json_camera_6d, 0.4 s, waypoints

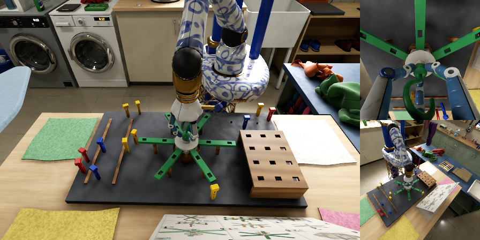R 22 45 670, 2 72 69, -55 58 -60, 23, tips 0 -19 146, 18 9 146, -17 9 146. Base. Camera 614, -1 -73 -69
{"arm": {"position": [0.022, 0.045, 0.670], "rotation": [0.836, 0.370, -0.406, -0.549, 0.584, -0.598], "gripper": 0.023, "thumb": [0.000, -0.019, 0.146], "index": [0.018, 0.009, 0.146], "middle": [-0.017, 0.009, 0.146]}, "base": [0.000, 0.000, 0.000]}

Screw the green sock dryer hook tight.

{"arm": {"position": [0.021, 0.047, 0.670], "rotation": [0.081, 0.686, -0.723, -0.997, 0.068, -0.048], "gripper": 0.008, "thumb": [0.000, -0.008, 0.142], "index": [0.003, 0.004, 0.139], "middle": [-0.005, 0.001, 0.140]}, "base": [0.000, 0.000, 0.000]}
